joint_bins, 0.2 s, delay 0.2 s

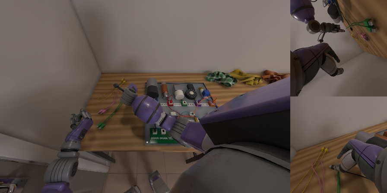R joints 32 12 -30 91 157 69 -67, 579 -138 912, 61 30 -73, 44 -90 0, 12, tips 15 28 124, 15 67 126, 7 44 74, -10 40 66. L joints -2 24 -17 117 8 -1 -79, 458 138 1000, 98 22 4, -21 98 -5, 12, tips 15 -27 124, 15 -66 125, 6 -43 74, -10 -40 66. Torso joints 518. Base. Head -28 50. Camera 97 -36 1409, 57 -30 -77, -47 -88 0

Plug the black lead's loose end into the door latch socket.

128 128 127 128 128 128 129 35 128 128 128 128 128 128 128 128 128 128 128 128 128 128 128 128 128 128 128 33 128 128 128 128 128 128 128 128 128 128 128 128 128 128 128 128 128 128
